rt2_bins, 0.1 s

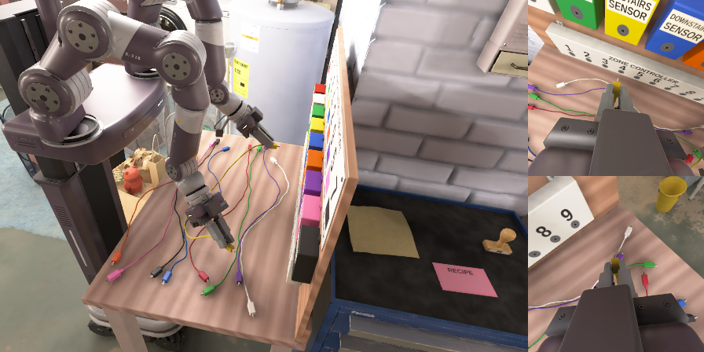R 434 -225 114, 61 -36 -71, -50 -86 1, 13. L 485 100 229, 70 12 -70, 18 -98 0, 13. Base. Camera 566 -735 769, -8 77 -63, 98 17 8

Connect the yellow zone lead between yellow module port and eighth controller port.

0 136 137 125 128 129 141 255 133 132 134 128 128 121 255 128 128 128
